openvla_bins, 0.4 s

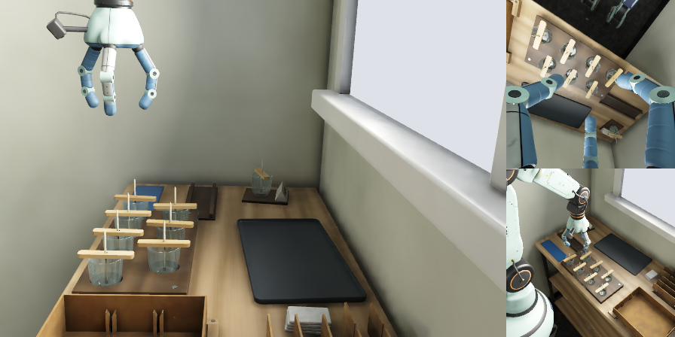R -226 -109 869, -4 96 26, -6 -27 96, 79, tips 0 -48 146, 41 24 146, -41 24 146. Base. Camera 390, 4 -96 -26

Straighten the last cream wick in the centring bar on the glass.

done
